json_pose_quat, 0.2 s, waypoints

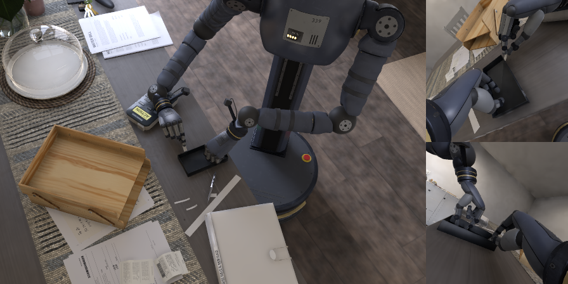R 378 -309 48, 59 53 -61, 52 33 79, 0, tips 15 42 124, 16 53 125, 6 45 65, -10 42 58, -22 41 52. L 382 -191 18, 0 -1 -100, -70 72 -1, 5, tips 16 -33 124, 15 -62 125, 7 -43 74, -10 -40 66, -21 -39 59. Camera 1285 -43 1433, -56 -10 -82, -26 96 7
{"right": {"position": [0.378, -0.309, 0.048], "rotation": [0.156, 0.407, 0.800, 0.413], "gripper": 0.000, "thumb": [0.015, 0.042, 0.124], "index": [0.016, 0.053, 0.125], "middle": [0.006, 0.045, 0.065], "ring": [-0.010, 0.042, 0.058], "little": [-0.022, 0.041, 0.052]}, "left": {"position": [0.382, -0.191, 0.018], "rotation": [0.001, 0.376, -0.926, 0.007], "gripper": 0.005, "thumb": [0.016, -0.033, 0.124], "index": [0.015, -0.062, 0.125], "middle": [0.007, -0.043, 0.074], "ring": [-0.010, -0.040, 0.066], "little": [-0.021, -0.039, 0.059]}}

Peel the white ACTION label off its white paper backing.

{"right": {"position": [0.378, -0.308, 0.048], "rotation": [0.155, 0.407, 0.800, 0.413], "thumb": [0.017, 0.047, 0.122], "index": [0.017, 0.047, 0.123], "little": [-0.022, 0.041, 0.053]}, "left": {"position": [0.381, -0.187, 0.010], "rotation": [0.002, 0.377, -0.926, -0.001], "gripper": 0.010, "thumb": [0.014, -0.027, 0.126], "index": [0.015, -0.061, 0.125], "little": [-0.021, -0.039, 0.060]}}
